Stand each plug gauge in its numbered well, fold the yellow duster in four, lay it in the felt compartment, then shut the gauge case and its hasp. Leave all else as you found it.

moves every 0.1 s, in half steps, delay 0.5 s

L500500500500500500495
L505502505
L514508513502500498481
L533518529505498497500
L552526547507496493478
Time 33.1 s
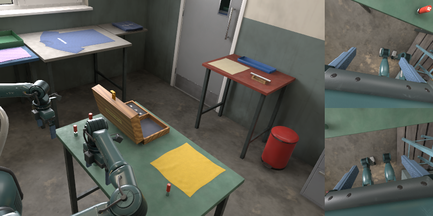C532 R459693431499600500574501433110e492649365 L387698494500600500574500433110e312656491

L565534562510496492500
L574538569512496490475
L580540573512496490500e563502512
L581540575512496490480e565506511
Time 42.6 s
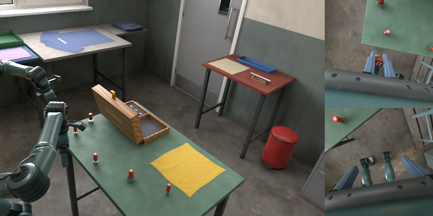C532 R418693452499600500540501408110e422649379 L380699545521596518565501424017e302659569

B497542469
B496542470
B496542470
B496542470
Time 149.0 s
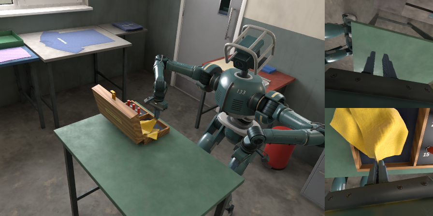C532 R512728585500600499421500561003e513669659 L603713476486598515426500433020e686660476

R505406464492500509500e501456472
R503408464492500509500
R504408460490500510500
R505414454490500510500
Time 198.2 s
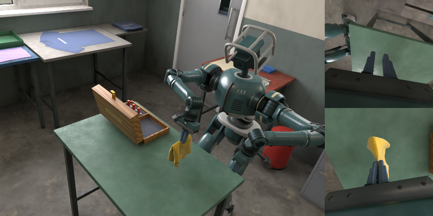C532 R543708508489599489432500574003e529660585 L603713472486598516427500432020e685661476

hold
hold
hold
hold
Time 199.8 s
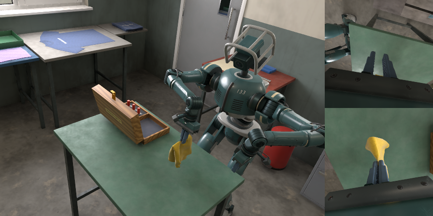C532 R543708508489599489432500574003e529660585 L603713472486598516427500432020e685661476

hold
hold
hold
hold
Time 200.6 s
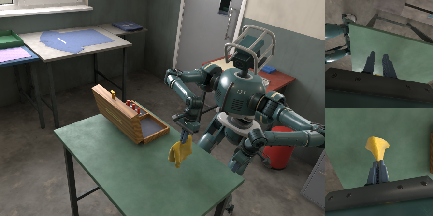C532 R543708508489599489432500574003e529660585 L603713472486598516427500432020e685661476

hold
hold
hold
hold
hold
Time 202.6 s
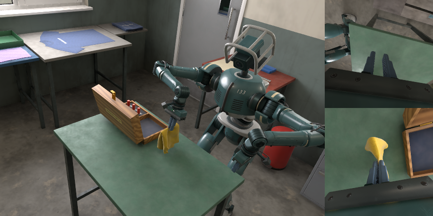C532 R528713539483597484433501574003e512662618 L603713472486598516427500432020e685661476

R450532556
R453534552
R454534550
R454536548
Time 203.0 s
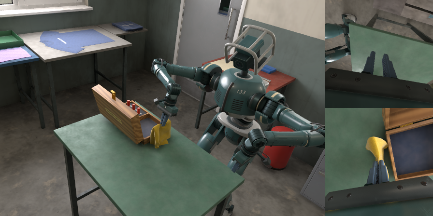C532 R518718554482597484433500575003e510666635 L603713472486598516427500432020e685661476

R456536546
R459536545
R461534543
R464532540
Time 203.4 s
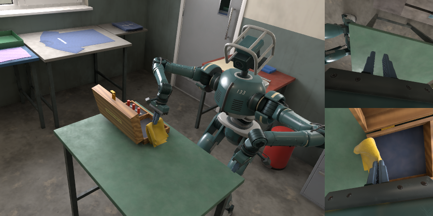C532 R508725565482597484433500575003e511670648 L603713472486598516427500432020e685661476

R466532538
R466530536
R469530535
R474524528
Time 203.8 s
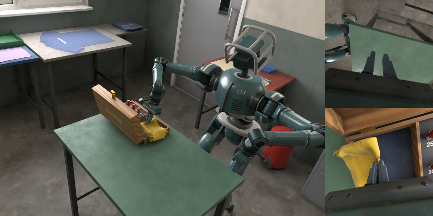C532 R498732576482597484433500575003e513673658 L603713472486598516427500432020e685661476

R480520520500500500517
R489510512
hold
hold
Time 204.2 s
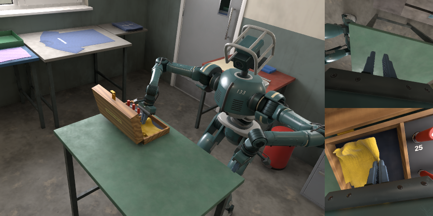C532 R491739584482597484433500575003e515676665 L603713472486598516427500432020e685661476

R500498500
R495488503
R493476507
R490460510
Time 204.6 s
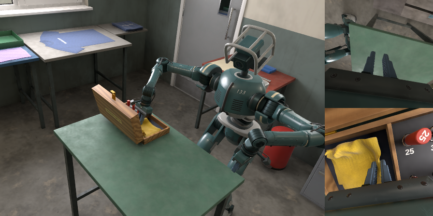C532 R486743589482597484433500575015e517677668 L603713472486598516427500432020e685661476

R494446511502500498540
R508430502507500493540e497476493
R524420490511500488540e490472478
R536416483513500486540e486470467
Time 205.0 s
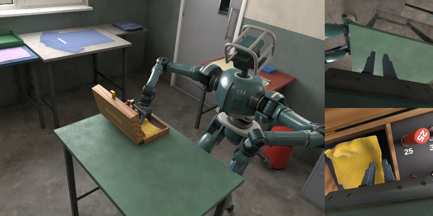C532 R486743589482597484433500575020e517677668 L603713472486598516427500432020e685661476

R538424483513500486540
R529440487510500490540
R518464493507500493532
R507484495
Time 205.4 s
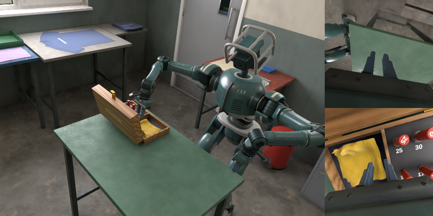C532 R485734591483597485433500575027e517674669 L603713472486598516427500432020e685661476

hold
R500500500
hold
R500498500500500500497
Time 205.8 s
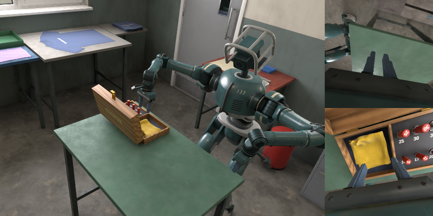C532 R492717587493599493433500574063e515668663 L603713472486598516427500432020e685661476

R494492499498500502500
R488482498495500507489
R476466497489500512500
R466448495482500517489
R458434494479498522500
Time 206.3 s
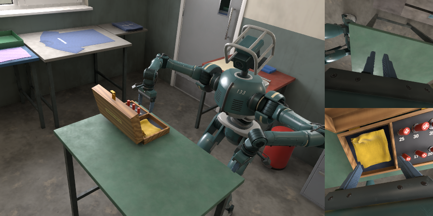C532 R494714587495600495433500574090e514668661 L603713472486598516427500432020e685661476

R454426495477498526487
R451422492476500528500
R447422488475500526493
R439424480477498526500
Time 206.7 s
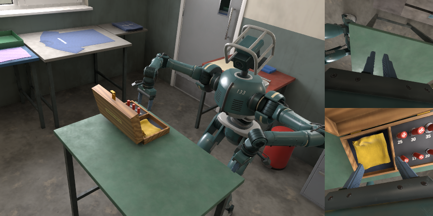C532 R491710586490599491433500574079e515667662 L603713472486598516427500432020e685661476

R432426472477500526500e499484494
R424436459479500522500
R422448450484500517500
R427468447489500512500
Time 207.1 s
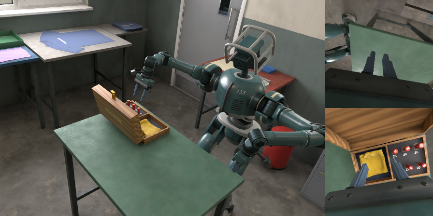C532 R482695585473593475433500574057e517666667 L603713472486598516427500432020e685661476

R437482449495500507500
R455494461
R474500475
R488500488
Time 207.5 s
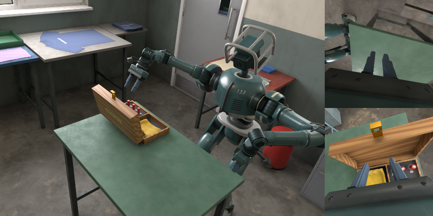C532 R468679580457581460432501574052e516663665 L603713472486598516427500432020e685661476

R496500497
hold
hold
R494508499
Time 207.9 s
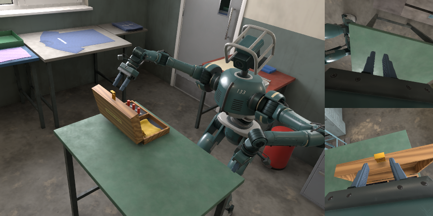C532 R454674570453577457432500574052e513660654 L603713472486598516427500432020e685661476

R487514495500500500493
R482524490
R482528488500500500497
R484524487
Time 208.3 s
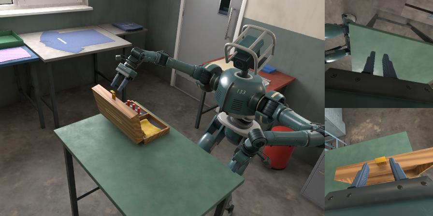C532 R453674568453577457432500574052e513660652 L603713472486598516427500432020e685661476

R488518489
hold
hold
R500500500
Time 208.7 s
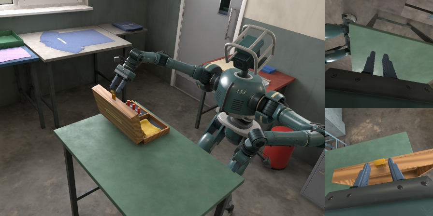C532 R451676568453577457432500574045e512661651 L603713472486598516427500432020e685661476

R500500500500500500494
hold
hold
hold
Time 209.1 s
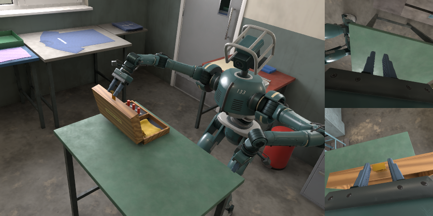C532 R448681565453577457432500574044e511662648 L603713472486598516427500432020e685661476

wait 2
R500500500500500500494
hold
R500500500500500500494
hold
R500500500500500500494
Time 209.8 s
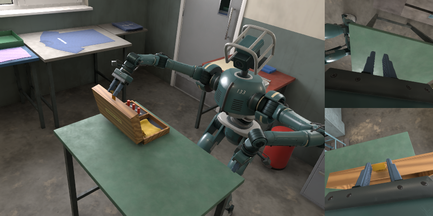C532 R448681565453577457432500574038e511662648 L603713472486598516427500432020e685661476

hold
hold
hold
R510496510
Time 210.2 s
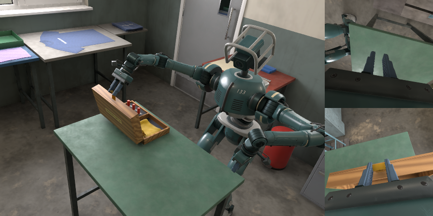C532 R448681565453577457432500574030e511662648 L603713472486598516427500432020e685661476

R522492521502500498500
R541486539505500493500
R557484554508500489500
R565490564508500489500e518492554
R569498566508500489500
R570508569510500490500
R568514568510500490500
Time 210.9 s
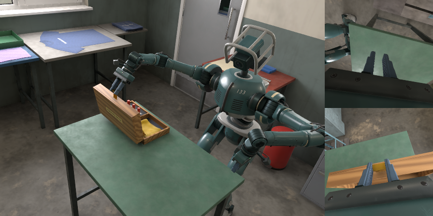C532 R450680567453577457432500574030e512662651 L603713472486598516427500432020e685661476

R567520566508500489500
R565526566508500491500
R563532565508500491500
R561538565508500491500
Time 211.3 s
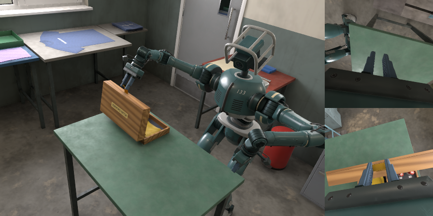C532 R465678580458583462432500574030e516662662 L603713472486598516427500432020e685661476

R559544562508500489500
R555550562508500489500
R552556557508500491500
R548562554508500491500
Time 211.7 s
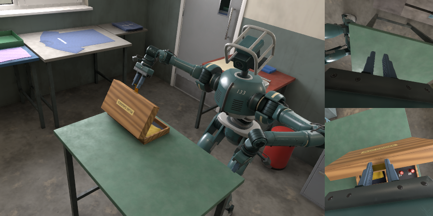C532 R480683593464587466432500574030e521666674 L603713472486598516427500432020e685661476

R545568552508500491500
R540572546508502491500
R535574541508502491500
R530572536508502491500e536516523
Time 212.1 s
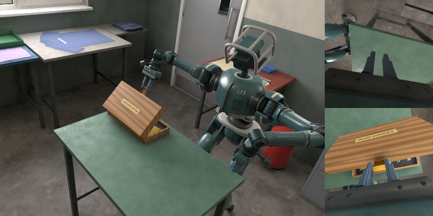C532 R493693605469591471432500573030e528672685 L603713472486598516427500432020e685661476

R521560527507502493500e525514517
R512548521505502493500
R509542516505502495500
R507540516505502495500
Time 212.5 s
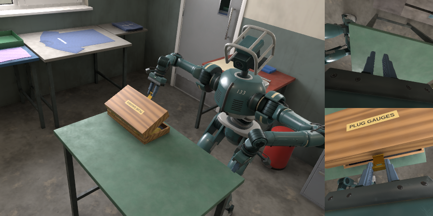C532 R502708614474593475432500573030e538677695 L603713472486598516427500432020e685661476

R506540513
R506540513503502496500
R506540513503502496500
R506542513505502495500
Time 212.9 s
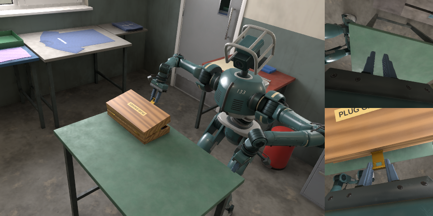C532 R507720619478595479432500573030e544679699 L603713472486598516427500432020e685661476

R504548511
R499558506
R489562496
R480558488
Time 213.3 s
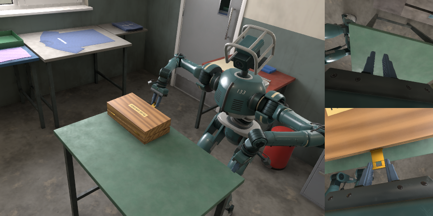C532 R509728620480596481432500573030e547679701 L603713472486598516427500432020e685661476

R476546485
R480532488500502500512
R487520493
hold
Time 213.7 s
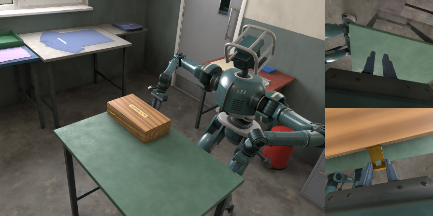C532 R510738621481596482432500573030e547678701 L603713472486598516427500432020e685661476

R502498502
R509494508
R517490516e526510515
R522488521
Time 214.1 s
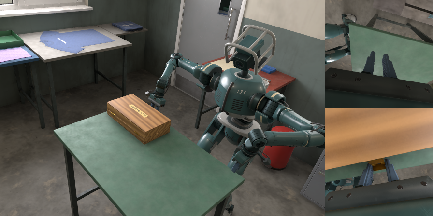C532 R506746619480596482432500573035e541677697 L603713472486598516427500432020e685661476

R521490518
R514494513500500498494
R507496507
R503498505
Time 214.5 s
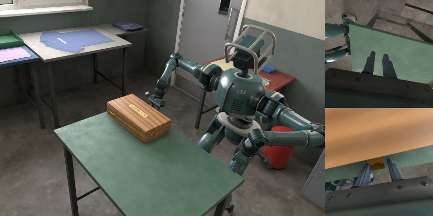C532 R507746620481596482432500574042e542677697 L603713472486598516427500432020e685661476

R500500500500500500494
R496500497
R493502493500500500494
R490506490
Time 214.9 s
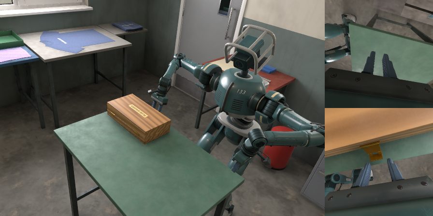C532 R510744623481597482433500574042e547679701 L603713472486598516427500432020e685661476

R486510487500500500494
R483510484
R482508486500500502495
R486506487
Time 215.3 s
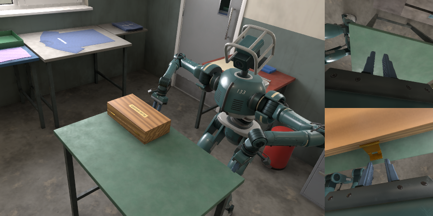C532 R510744623481597482433501574026e548679701 L603713472486598516427500432020e685661476

R492506490
R493506493
R493502495
hold
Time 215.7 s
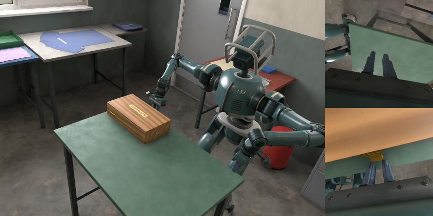C532 R507746620481597482432500574014e544678699 L603713472486598516427500432020e685661476

hold
R500496502
R509490508
R520476520
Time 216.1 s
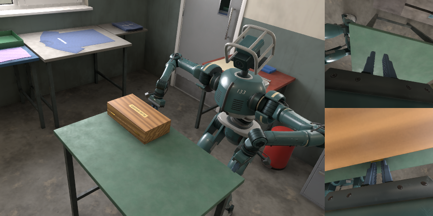C532 R506747619481597483432500574013e541678697 L603713472486598516427500432020e685661476

R531462530500500500540
R529440528500500500540
R522422521500500500540e537514517
R517410516500500500540e525518509
R515408515500500500540
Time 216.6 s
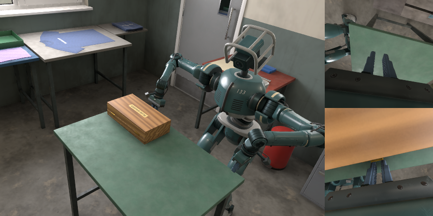C532 R506746619481597482432500574013e542678698 L603713472486598516427500432020e685661476

R513414515500500500540
R512428512502500498540
R509448508502500498540
R506468503500500500540
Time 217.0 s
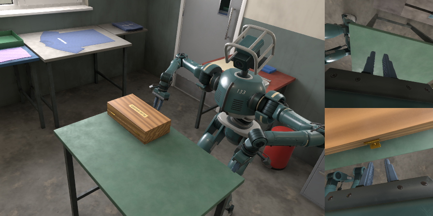C532 R513734625481596482432500574033e552679703 L603713472486598516427500432020e685661476

R502486502500500500533
hold
hold
hold
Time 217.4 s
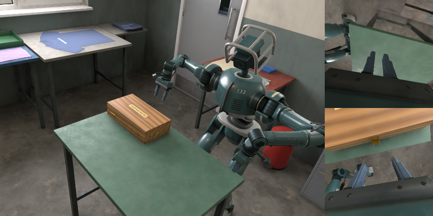C532 R515718627481596482432500574064e554681704 L603713472486598516427500432020e685661476

L500500500500500500540
L500500500500500500540
L500500500500500500540
L500500500500500500540
